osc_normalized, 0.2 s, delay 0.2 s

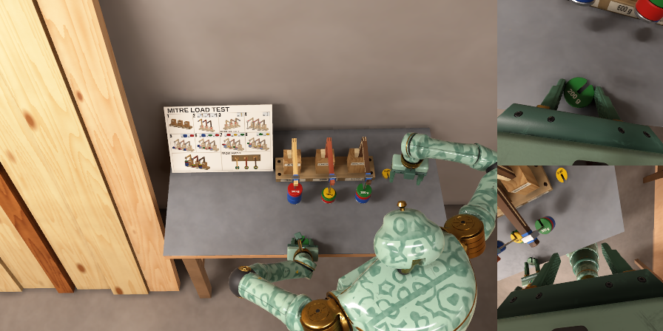R 332 -303 313, -6 -1 -100, -63 -77 5, 78. L 411 46 18, 60 -39 -70, -54 -84 -1, 55. Base. Camera -175 514 1961, 44 -21 -87, -50 -87 -5

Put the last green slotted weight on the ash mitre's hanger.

[0.000, 0.000, 0.000, 0.000, 0.000, 0.000, -0.42, 0.007, -0.001, 0.106, 0.000, -0.001, 0.027, 0.18, 0.000, 0.000, 0.000]
